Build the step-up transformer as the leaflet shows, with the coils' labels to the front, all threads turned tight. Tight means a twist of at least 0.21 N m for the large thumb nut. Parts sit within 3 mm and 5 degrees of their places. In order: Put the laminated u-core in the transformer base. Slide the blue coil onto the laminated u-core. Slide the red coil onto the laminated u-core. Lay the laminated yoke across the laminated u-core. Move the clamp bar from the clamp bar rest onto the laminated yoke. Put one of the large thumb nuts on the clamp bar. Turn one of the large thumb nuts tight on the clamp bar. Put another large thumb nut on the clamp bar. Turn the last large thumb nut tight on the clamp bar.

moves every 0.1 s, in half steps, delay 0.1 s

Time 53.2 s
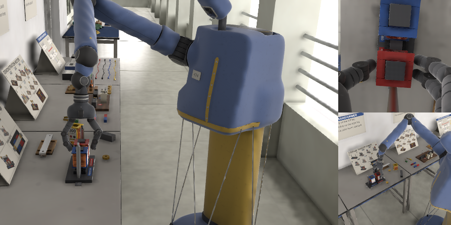C520 R419675634503598480401500487069t500453676i515544678m485545678e404540748

hold
R504476500t500499500i500502500m500502500
R504450500500502500500t500504500i500496500m500496500
R503434502500504500500t500512500i500489500m500488500
R503434502500508500500t500507500i500494500m500494500
R504438505497518501500t500501500i500498500m500498500
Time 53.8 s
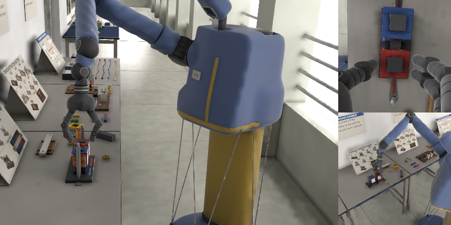C520 R419663635502598479400500490054t500461676i515538678m485538678e406534753

R505444510497530501500t500501500i500499500m500499500e509472527
R509446520496536500500t500512498i500491499m500490498e510472534
R510448530497538501500t500502500i500497500m500497500
R511456540497538501500t500503500i500497500m500497500
R512464545496538502500t500498502m500501501
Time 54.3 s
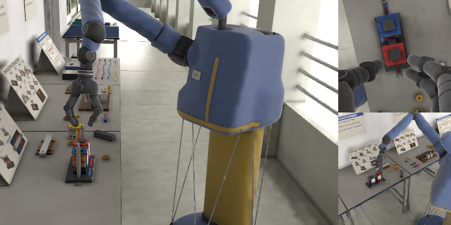C520 R421648641495597476402500522046t500465676i515534677m485533678e409527763

R514474553496538502500t500500501
R518480555497538501500
R517486557497538501500
R515494559499538502500e507486535
R515498559498538503500e508484529
